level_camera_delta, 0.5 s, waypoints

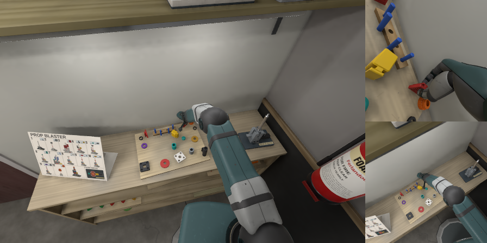R 11 874 698, 24 95 18, -60 0 80, 7, tips 15 30 124, 16 61 126, 7 45 63. Base. Head 11 51. Camera 927, 0 78 63, 100 0 0

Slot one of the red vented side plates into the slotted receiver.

R500500500500500500506t500497500i500505500m500500505 B500500500
